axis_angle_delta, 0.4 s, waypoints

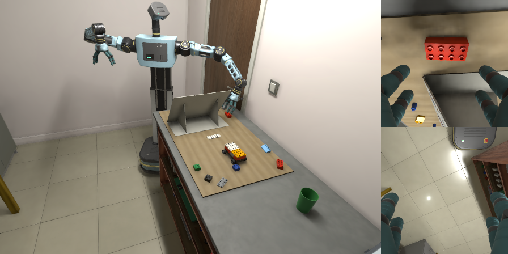R 350 -320 1253, 0 0 -100, 0 100 0, 112, tips 19 -66 131, 19 66 131, -19 66 131, -19 -66 131. L 332 601 946, 14 -36 -92, 93 36 0, 86, tips 19 51 132, 19 -51 131, -19 -51 131, -19 51 131. Base. Camera 1844 389 1702, -85 -4 -53, -7 100 4

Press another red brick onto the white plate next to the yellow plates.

right position: -0.1 0.0 0.0; middle: 0.0 0.0 0.0
left position: 0.0 0.0 -1.5; rotation: 1.00 -0.02 0.08 0.6; gripper: 8.6; thumb: 0.0 0.0 0.0; index: 0.0 0.0 0.0; middle: 0.0 0.1 0.1; ring: 0.0 0.0 0.0
base: 0.0 0.0 0.0
